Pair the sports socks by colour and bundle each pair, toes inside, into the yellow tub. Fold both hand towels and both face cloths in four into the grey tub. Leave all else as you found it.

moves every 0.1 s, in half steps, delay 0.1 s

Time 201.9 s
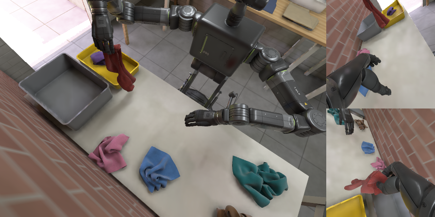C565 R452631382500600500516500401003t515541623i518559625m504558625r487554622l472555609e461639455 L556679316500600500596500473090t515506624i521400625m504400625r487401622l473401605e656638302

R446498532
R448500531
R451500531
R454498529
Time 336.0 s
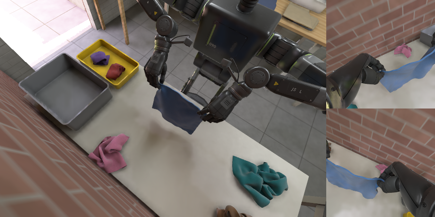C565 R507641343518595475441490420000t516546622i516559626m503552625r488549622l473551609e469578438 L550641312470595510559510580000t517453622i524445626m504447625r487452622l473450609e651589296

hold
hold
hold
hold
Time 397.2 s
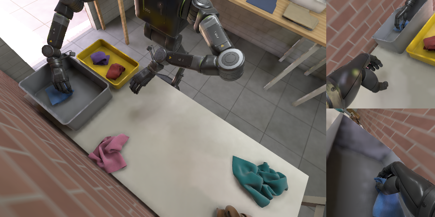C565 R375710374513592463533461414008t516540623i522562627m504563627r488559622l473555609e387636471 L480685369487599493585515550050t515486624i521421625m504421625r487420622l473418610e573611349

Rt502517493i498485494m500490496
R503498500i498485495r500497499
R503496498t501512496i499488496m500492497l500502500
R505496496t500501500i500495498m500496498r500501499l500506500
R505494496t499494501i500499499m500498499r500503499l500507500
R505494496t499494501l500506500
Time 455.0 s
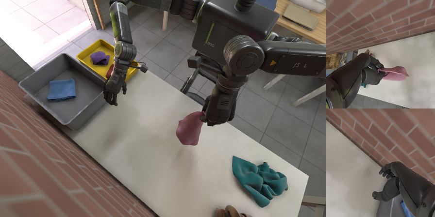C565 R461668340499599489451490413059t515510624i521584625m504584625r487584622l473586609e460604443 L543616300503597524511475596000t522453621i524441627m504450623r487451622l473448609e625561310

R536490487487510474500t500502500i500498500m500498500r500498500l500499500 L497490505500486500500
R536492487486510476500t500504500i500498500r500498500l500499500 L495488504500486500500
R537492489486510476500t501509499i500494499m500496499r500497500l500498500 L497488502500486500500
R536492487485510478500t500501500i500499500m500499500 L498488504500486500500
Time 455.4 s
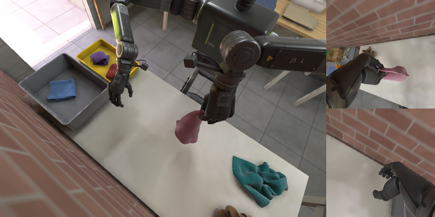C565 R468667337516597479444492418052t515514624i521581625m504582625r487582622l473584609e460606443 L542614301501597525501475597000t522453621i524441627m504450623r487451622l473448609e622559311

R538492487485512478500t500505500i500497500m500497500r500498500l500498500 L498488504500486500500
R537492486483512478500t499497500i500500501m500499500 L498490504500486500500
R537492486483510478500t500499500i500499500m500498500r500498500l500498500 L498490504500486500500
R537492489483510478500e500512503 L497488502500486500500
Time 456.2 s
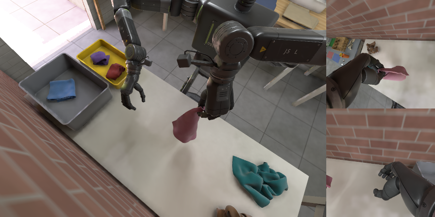C565 R484664331540580454429495430043t515519624i521576625m504577625r487577622l473579609e459612445 L539610302496597524482475595000t522453621i524441627m504450623r487451622l473448609e617557315

R537492489479512481500t500509499i500495500m500497500r500498500l500497500 L498488504498486501500
R538494487479510481500t500501500i500499500m501500500 L498488504500486500500
R540494489481510482500t500505500i500496500m500498500r500497500l500498500 L498490504500486500500
R540496486481512482500t500497501i500499500m500498500 L497490505500486500500e487492513
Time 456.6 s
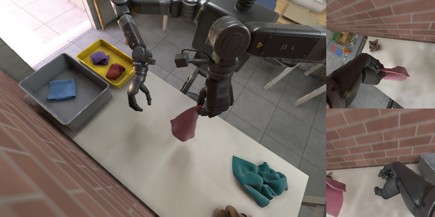C565 R491663328546566441423497436036t515523624i521573625m504575625r487575622l473577609e459620445 L538608303493597524472475593000t522453621i524441627m504450623r487451622l473448609e614556316

R540494486478512482500t500499500r500498500l500498500 L498488504500486500500e488490514
R541494488478512482500t500498500m500498500 L498488504500486500500
R540494489476512483500t500501500i500499500m500498500r500498500l500498500 L498488504500486500500
R541494488478512485500t500503500m500500501l500498500 L498488504500486500500
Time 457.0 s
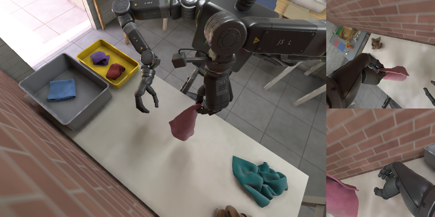C565 R499661325548550428418498443035t515522624i521572625m504573625r487572622l473575609e461630443 L537606303491597523463476590000t522453621i524441627m504450623r487451622l473448609e611554319

R540496486478512485500t500508499i500495500m500499500r500498500l500497500 L498488504500486500500t498476487
R542496485476512483500t500501500i500499500e525574480 L497488502500486500500
R538496487478512485500t500507498i500496499m500496499e533582484 L498490504500488500500l500501500
R525496493485510491500t500497501i500501500m500498500e525558490 L500494503
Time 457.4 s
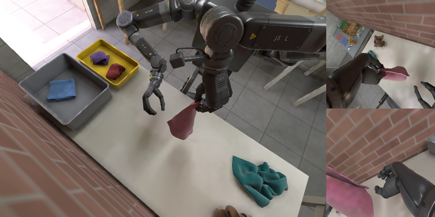C565 R507660322546532417413500451028t515527624i521569625m504571625r487570622l473572609e464643439 L535604304489597522454476585000t522452621i524441627m504450623r487451622l473448609e608554321

hold
hold
hold
L503498500500498503500
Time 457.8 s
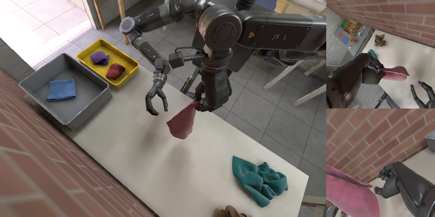C565 R509659321544527414411500454030t515525625i521569625m504570625r487570622l473572609e468651438 L535604304489597522453476585000t522452621i524440627m504450623r487451622l473449609e607554321

R503498500
L504496502500500500500
R504498499
hold
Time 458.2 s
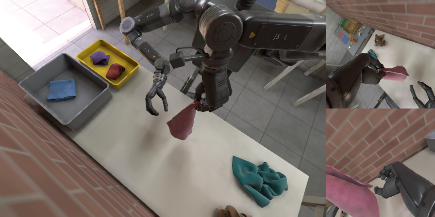C565 R509659321544527415411500454030t515525625i521569625m504570625r487570622l473572609e468651438 L535604304488597521452475584000t522452621i524440627m504450623r487451622l473449609e608554321

hold
hold
hold
hold
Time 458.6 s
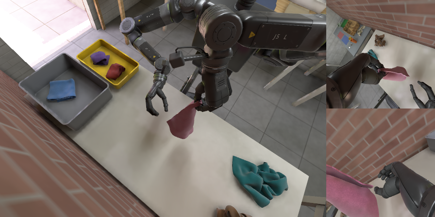C565 R509659321544527415411500454030t515525625i521569625m504570625r487570622l473572609e468651438 L535604304488597521453476585000t522452621i524440627m504450623r487451622l473449609e608554321

hold
hold
hold
hold
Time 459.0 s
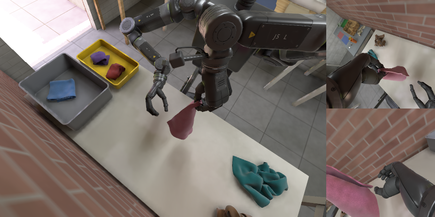C565 R509659321544527415411500454030t515525625i521569625m504570625r487570622l473572609e468651438 L535604304488597521453476585000t522452621i524440627m504450623r487451622l473449609e608554321

hold
hold
hold
hold
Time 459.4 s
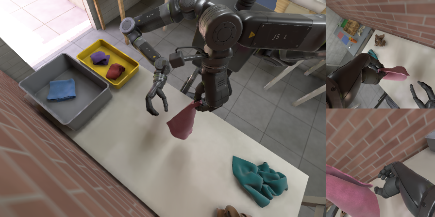C565 R509659321544527415411500454030t515525625i521569625m504570625r487570622l473572609e468651438 L535604304488597521453476585000t522452621i524440627m504450623r487451622l473449609e607554321

hold
hold
hold
R510496490t500501500i500499500m500499500r500499500l500499500e507514489
R515498478t500502500i500498500m500498500r500498500l500498500e514528479
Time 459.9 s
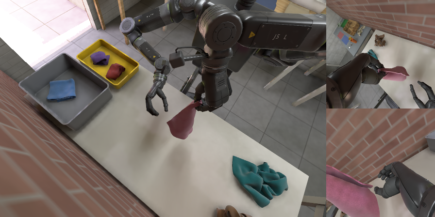C565 R509659321544527415411500454030t515525625i521569625m504570625r487570622l473572609e468651438 L535604304488597521453476585000t522452621i524440627m504450623r487451622l473449609e608554321

R516500472t500505499m500499500e516526472
R517500473t500502500i500498500m500498500r500498500l500498500
R516498475t500504499m500499500
R515498478t500507498i500496499m500498499r500498500
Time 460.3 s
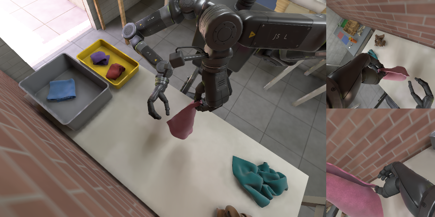C565 R512660316545527415411500454025t515528624i521567625m504568625r487568622l473570609e471655433 L535603304488597521453476585000t522452621i524440627m504450623r487451622l473449609e608553321

R514500479t500499500i500499500m500499500
R513502482i500501500m500501500l500499500
R513502482t500501500i500499500m500500501
R511502481t500499500i500500501m500499500
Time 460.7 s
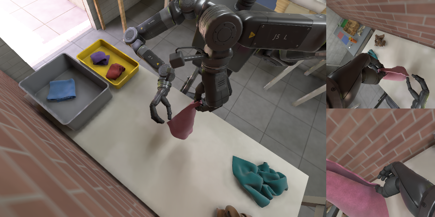C565 R515660311545527415411500454022t515529624i521565625m504567625r487566622l473569609e473657427 L535604304488597521453476585000t522452621i524440627m504450623r487451622l473449609e607553321

R512502483t500503500i500498500m500499500
R510504484t500498501i500501500m500499500
R512506486e503502482
R510504487t500501500i500498500m500498500r500497500l500497500
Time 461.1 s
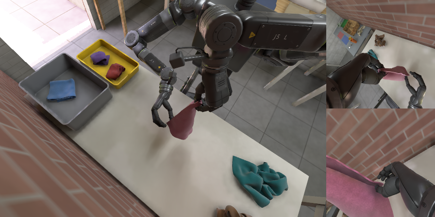C565 R516661307544527415411500454020t515530624i521565625m504566625r487566622l473568609e475659424 L535604304488597521453475585000t522452621i524440627m504450623r487451622l473449609e608553321

R508502494t500503499i500498500m500499500r500494500l500494500
Rt501511497i500494499m500498499
R505498503t500503500i500496500m500495500
R505496503t500501501i500496500r500496500l500496500
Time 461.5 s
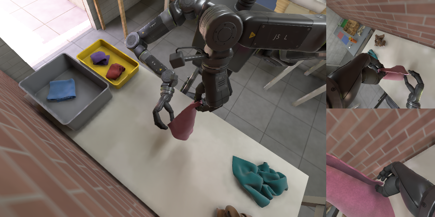C565 R518662305544527415411500454015t515533623i521563625m504565625r487561622l473563609e475659421 L535604304488597521453475585000t522452621i524440627m504450623r487451622l473449609e608554321

R505498503t499499501i500497500m500496500l500497500
R504498502t500499500i500499500m500499500r500497500l500497500
Rt501509497i500495498m500497499r500496500l500496500
Rt500501500i500499500m500498500l500498500
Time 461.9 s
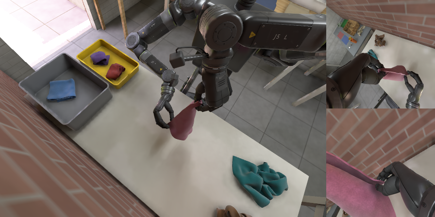C565 R518662306544527415411500454009t515535624i521558625m504560625r487557622l473559609e475660421 L535604304488597521453475585000t522452621i524440627m504450623r487451622l473449609e608554321

Rt500502501i500497501m500496500r500494499l500495500
R504498502m500496500r500494499l500495500
Rt499503500i500496500m500496500r500494500l500494500
Rt500504500i500494499m500496500r500496500l500495500
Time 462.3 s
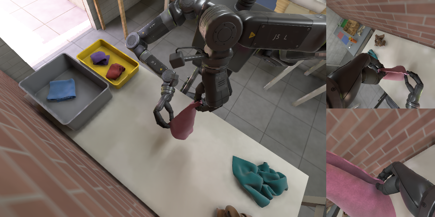C565 R519662306544527415411500454003t515537624i521556626m504556625r487551621l472554610e475660421 L535604304488597521453475585000t522452621i524440627m504450623r487451622l473449609e608554321

R501498502t500505500i500494499m500496500
Ri500494499m500495500
Ri500493498m500495500
Rt500503499m500495500
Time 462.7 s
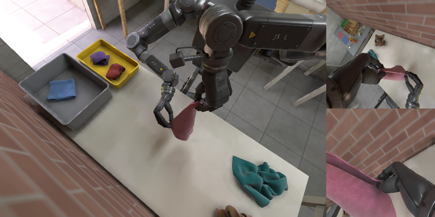C565 R519662306544527415411500454000t515538625i522554626m504552626r487547622l472549610e475660421 L535604304488597521453475585000t522452621i524440627m504450623r487451622l473449609e608554321

Rt501518494i499490497m500496498
Rt503531486i497484493m501494495
Rt505541480i497479490m501491494
Rt505539480
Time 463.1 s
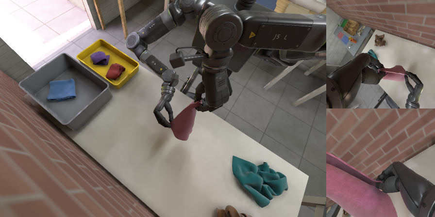C565 R519662306544527415411500454000t515539625i520552626m504550626r487547621l472549610e475660421 L535604304488597521453475585000t522452621i524440627m504450623r487451622l473449609e608554321

hold
hold
Ri498478490
hold
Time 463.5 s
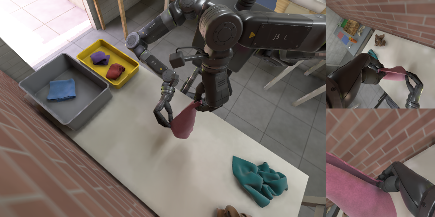C565 R519662306544527415411500454000t515541625i521552626m503550625r487547621l472549610e475660421 L535604304488597522453475585000t522452621i524440627m504450623r487451622l473449609e608554321

hold
hold
hold
hold
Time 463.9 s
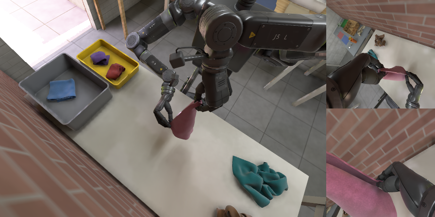C565 R519662306544527415411500454000t515541625i522552626m503550625r487547621l472549610e475660421 L535604304488597522453475585000t522452621i524440627m504450623r487451622l473449609e608554321

hold
hold
hold
hold
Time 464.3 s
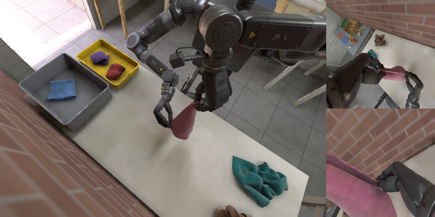C565 R519662306544527415411500454000t515541625i522552626m503550625r487547621l472549610e475660421 L535604304488597521453475585000t522452621i524440627m504450623r487451622l473449609e608554321

hold
hold
hold
hold
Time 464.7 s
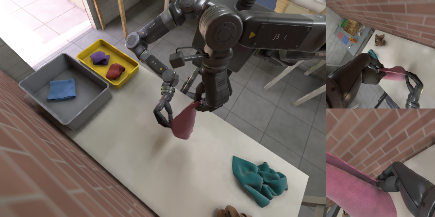C565 R519662306544527415411500454000t515541625i522552626m503550625r487547622l472549610e475660421 L535604304488597521453475585000t522452621i524440627m504450623r487451622l473449609e608554321

hold
hold
hold
hold
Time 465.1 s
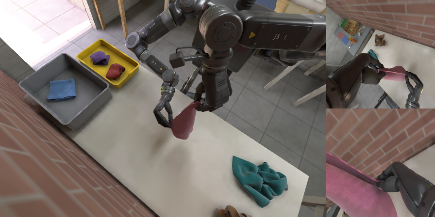C565 R519662306544527415411500454000t515541625i522552626m503550625r487547622l472549610e475660421 L535604304488597521453475585000t522452621i524440627m504450623r487451622l473449609e608554321

hold
hold
hold
R500498500
R498498501t504530486i497483492m502493496r500501500l500501500
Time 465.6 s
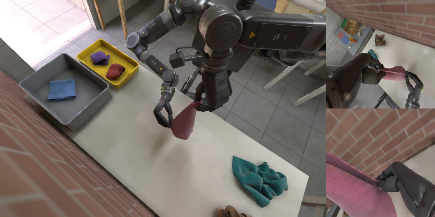C565 R519662306544527415411500454000t515541625i522552626m503550625r487547622l472549610e475660421 L535604304488597521453475585000t522452621i524440627m504450623r487451622l473449609e608554321

R498498501t501511495i499496497m501501498r500507500l499505500
R500498500t499502499i498500499m501502499r500505500l500505500
R499498498t498494500i497506500m500507500r500510500l500507500
Rt499489500i497508499m500511501r500508500l500508500
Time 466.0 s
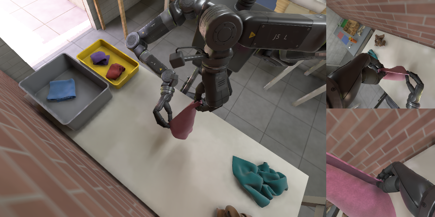C565 R518662306544527415411500454000t515541624i523555626m504553625r487553621l472554609e475660421 L535604304488597521453475585000t522452621i524440627m504450623r487451622l473449609e608554321

R502496496t500489499i497507498m500510500r500508500l500505499
R503496495t500495500i499504499m500504500r500504500l500506500
R505498493t500499500i501500500m500499500
R507498492t500502501
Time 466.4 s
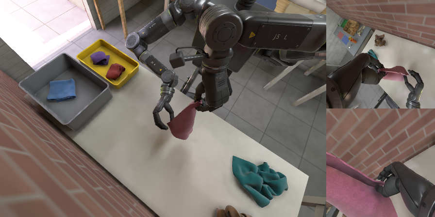C565 R518662305544527415411500454016t515531624i520562625m504563625r487561621l472562609e475660421 L535604304488597521453475585000t522452621i524440627m504450623r487451622l473449609e608554321

R507498492
R506498495t500503500i500499500m500497500r500498500l500498500
R506498498t500504499m500499500r500494500l500495500
R506498501t501510497i500496499m500497499l500494500
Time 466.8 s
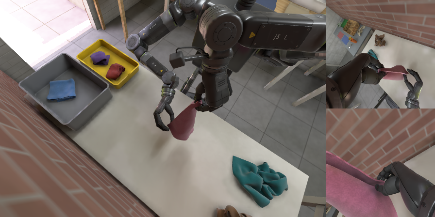C565 R519662303544527415411500454012t515534625i521561625m504560625r487560621l472562609e476660419 L535604304488597521453475585000t522452621i524440627m504450623r487451622l473449609e608554321

R505498503t500503500i500497500m500497500r500498500l500498500
R505498503t500499501i500499501m500499500
Rt501508497i500496499m500497499r500498500l500498500
Rt502521491i499489496m500494497r500496500l500496500
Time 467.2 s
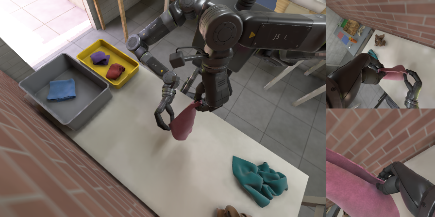C565 R520662303544527415411500454005t515537624i521558625m504557625r487557621l472559609e477661419 L535604304488597521453475585000t522452621i524440627m504450623r487451622l473449609e608554321

Rt504530485i499484493m500491496
R504498502t504528486
Rt504527486m501493497
Ri498484493m501492497r500499500l500499500
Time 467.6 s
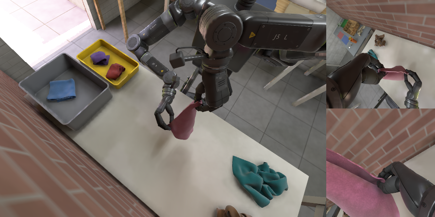C565 R520662303544527415411500454000t516544622i522556625m503555624r487553621l472555609e477661419 L535604304488597521453475585000t522452621i524440627m504450623r487451622l473449609e608554321

Rt504527485
Ri499483493r500499500l500499500
Rm501492497r500499500
Rt505527485l500499500
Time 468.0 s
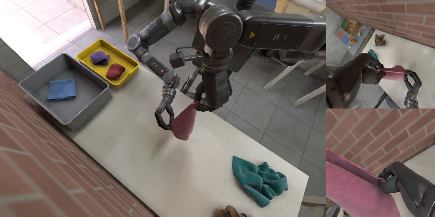C565 R520662303544527415411500454000t515545622i520557625m504554624r487552621l472554609e477661419 L535604304488597521453475585000t522452621i524440627m504450623r487451622l473449609e608554321

Rr500499500
hold
hold
hold
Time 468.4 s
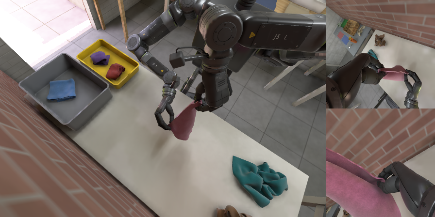C565 R520662303544527415411500454000t515544622i521556625m505554624r487551621l472553609e477661419 L535604304488597521453475585000t522452621i524440627m504450623r487451622l473449609e608554321

hold
hold
hold
hold
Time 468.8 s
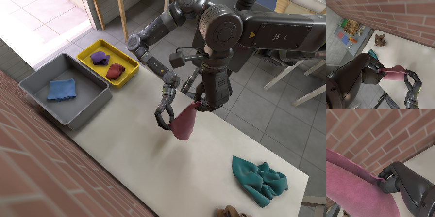C565 R520662303544527415411500454000t515544622i521556625m505554624r487551621l472553609e477661419 L535604304488597521453475585000t522452621i524440627m504450623r487451622l473449609e608554321

hold
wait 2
R501496502
R498496507502498503500 L506500501498504501500
R494494512507496505500 L508504501497508500500
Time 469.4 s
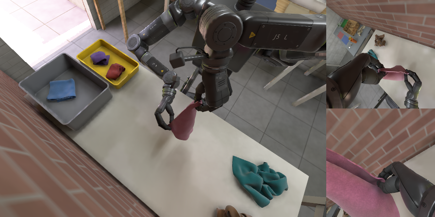C565 R520662303544527415411500454000t515544622i521556625m505554624r487551621l472553609e477661419 L535604304488597521453475585000t522452621i524440627m504450623r487451622l473449609e608554321

R492494516508496507500 L511506501494510499500
R491492517509494508500 L513508500494512499500
R489492522510494510500e474462513 L514508499493514501500
R489490522512494511500 L514510499493516501500
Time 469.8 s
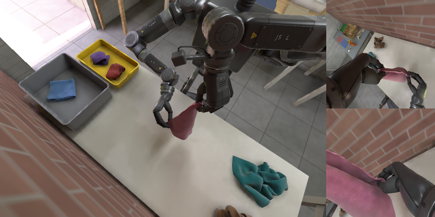C565 R518662306546533417413499451000t516544622i521556625m505554624r487551621l472553609e473657421 L537605304490598519458478588000t522452621i524440627m504450623r487451622l473449609e610553320

R487490523513494513500 L516512500490516500500
R486488524516492513500 L517514499490518500500
R487486526516492513500 L517516499490520500500
R487486528515492516500 L518518501491522502500e529498495
